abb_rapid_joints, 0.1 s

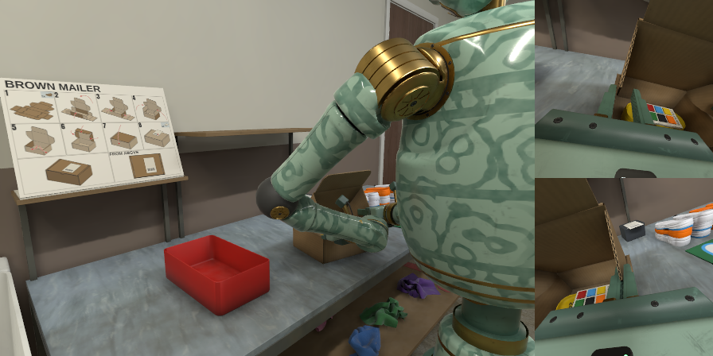R joints 20 25 -68 104 -34 -77 112, 467 -91 117, 98 2 -19, 1 -100 -2, 2. L joints 49 26 -109 104 -3 -117 152, 444 103 112, 99 6 -15, 6 -100 1, 27. Torso joints 385. Base. Camera -324 652 422, 89 -43 -17, -44 -90 -2
T_ROB_R: MoveAbsJ [20.1,25.5,-68.0,103.7,-34.2,-77.1,112.0], vmax, fine, tool0;
T_ROB_R: g_MoveTo 2.0;
T_ROB_L: MoveAbsJ [48.9,25.8,-109.0,103.6,-2.8,-117.3,152.2], vmax, fine, tool0;
T_ROB_L: g_MoveTo 27.2;
Set_torso [385.4];
Set_base [0.0,0.0,0.0];

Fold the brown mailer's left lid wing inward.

T_ROB_R: MoveAbsJ [20.2,25.3,-68.1,103.3,-34.7,-77.2,112.2], vmax, fine, tool0;
T_ROB_R: g_MoveTo 0.0;
T_ROB_L: MoveAbsJ [47.8,30.2,-109.1,112.1,-2.8,-118.9,149.6], vmax, fine, tool0;
T_ROB_L: g_MoveTo 28.7;
Set_base [-0.1,0.0,0.0];
